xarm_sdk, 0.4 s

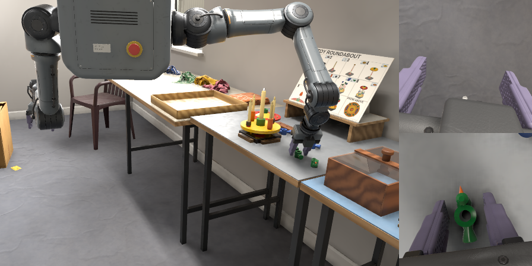R 31 -645 824, 50 1 -86, 2 -100 0, 44. L 479 454 754, 21 11 -97, 1 -99 -11, 94. Base. Camera -1173 -177 1300, 94 -7 -32, -6 -100 4
right.set_servo_cartesian([31.1, -644.8, 823.7, -179.8, -30.3, 0.9])
right.set_gripper_position(396)
left.set_servo_cartesian([478.8, 454.1, 754.4, -173.4, -12.2, -0.7])
left.set_gripper_position(850)
base.move(0.0, 0.0, 0.0)

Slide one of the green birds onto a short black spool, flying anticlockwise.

right.set_servo_cartesian([30.9, -645.1, 822.8, -180.0, -30.1, 0.9])
right.set_gripper_position(34)
left.set_servo_cartesian([479.0, 453.8, 754.3, -173.4, -12.3, -0.7])
base.move(0.0, 0.1, 0.0)
